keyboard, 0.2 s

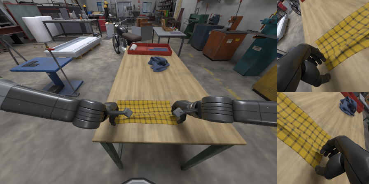R 196 414 268, -2 100 -1, -12 1 99, 35, tips 15 22 124, 21 71 125, 4 71 125, -12 72 122, -28 74 109. L -117 413 256, 2 100 -1, 1 -1 -100, 35, tips 15 -22 125, 21 -72 126, 4 -72 126, -13 -72 122, -28 -74 109. Base. Camera 1271, 0 67 74, 100 0 0

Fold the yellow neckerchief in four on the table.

R> r22 w8 k1 L> a1 r21 w8 k1
